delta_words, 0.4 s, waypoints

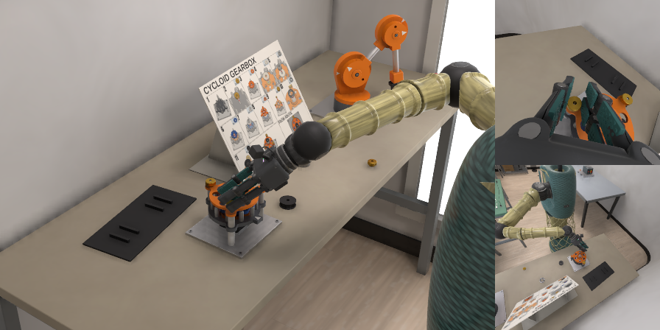R -31 893 1351, -79 61 -6, -8 -1 100, 24. Base. Camera 1888, 1 51 86, 100 -1 0

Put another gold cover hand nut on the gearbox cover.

R down 3 tipaway 0 close 24 B500500500
